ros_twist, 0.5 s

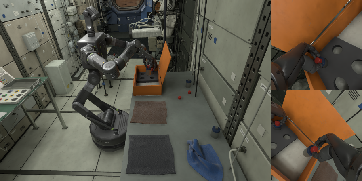R 484 -162 233, 0 0 -100, 97 24 0, 14, tips 16 32 124, 24 64 125, 7 58 125, -10 43 56, -22 42 51. L 516 94 85, 0 1 -100, -97 26 0, 23, tips 14 -25 124, 24 -62 125, 6 -64 125, -10 -43 56, -22 -42 51. Base. Camera 503 -1380 797, -10 83 -55, 99 7 -7

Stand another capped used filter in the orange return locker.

right_twist: {linear: {x: 0.000, y: 0.000, z: 0.000}, angular: {x: 0.00, y: 0.00, z: 0.00}}
right_gripper: {position: 0.000}
right_thumb: {thumb_x: 0.000, thumb_y: 0.000, thumb_z: 0.000}
right_index: {index_x: 0.000, index_y: 0.000, index_z: 0.000}
right_middle: {middle_x: 0.000, middle_y: 0.000, middle_z: 0.000}
right_ring: {ring_x: 0.000, ring_y: 0.000, ring_z: 0.000}
right_little: {little_x: 0.000, little_y: 0.000, little_z: 0.000}
left_twist: {linear: {x: 0.000, y: 0.000, z: 0.000}, angular: {x: 0.00, y: 0.00, z: 0.00}}
left_gripper: {position: 0.042}
left_thumb: {thumb_x: 0.002, thumb_y: 0.009, thumb_z: 0.000}
left_index: {index_x: 0.000, index_y: -0.020, index_z: 0.000}
left_middle: {middle_x: 0.000, middle_y: -0.016, middle_z: 0.000}
left_ring: {ring_x: 0.001, ring_y: 0.004, ring_z: 0.014}
left_little: {little_x: 0.001, little_y: 0.004, little_z: 0.015}
cmd_vel: {linear: {x: 0.000, y: 0.000}, angular: {z: 0.000}}
